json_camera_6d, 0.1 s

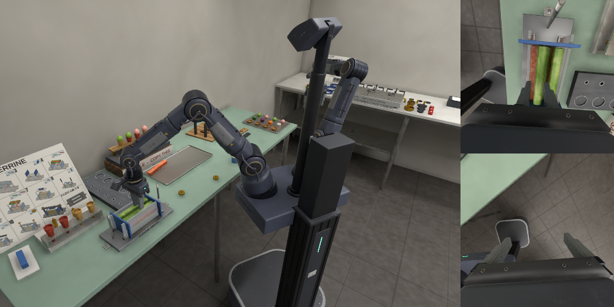R 484 -284 1653, -3 86 50, 90 -20 40, 110. L -374 207 1158, -3 86 51, -82 -31 48, 24. Base. Camera 888, 3 -86 -50
{"right": {"position": [0.484, -0.284, 1.653], "rotation": [-0.445, -0.462, 0.768, 0.895, -0.201, 0.398], "gripper": 0.110}, "left": {"position": [-0.374, 0.207, 1.158], "rotation": [-0.574, 0.401, -0.714, -0.818, -0.313, 0.482], "gripper": 0.024}, "base": [0.000, 0.000, 0.000]}

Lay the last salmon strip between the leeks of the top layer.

{"right": {"position": [0.484, -0.284, 1.653], "rotation": [-0.445, -0.462, 0.767, 0.895, -0.201, 0.398], "gripper": 0.110}, "left": {"position": [-0.373, 0.210, 1.153], "rotation": [-0.575, 0.397, -0.715, -0.818, -0.307, 0.487], "gripper": 0.048}, "base": [0.000, 0.000, 0.000]}
